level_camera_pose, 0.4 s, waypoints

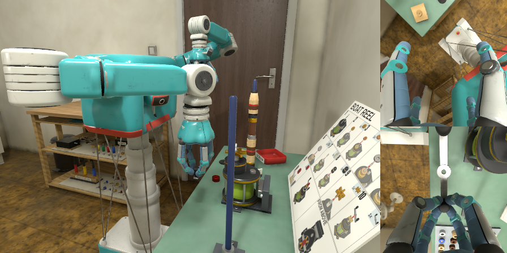R 10 247 495, -1 100 -1, 45 0 -89, 11, tips 0 -11 123, 13 0 123, 0 13 123, -12 0 122. L 39 64 967, 0 100 0, -33 0 -94, 126, tips 0 73 123, 73 0 123, 0 -73 123, -73 0 123. Base. Camera 372, 0 27 96, 100 2 0
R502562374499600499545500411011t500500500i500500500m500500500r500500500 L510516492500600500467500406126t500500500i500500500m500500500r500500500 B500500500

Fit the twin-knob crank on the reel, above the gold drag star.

R514543376499600499548500412000t500522484i471500478m500468475r528500479
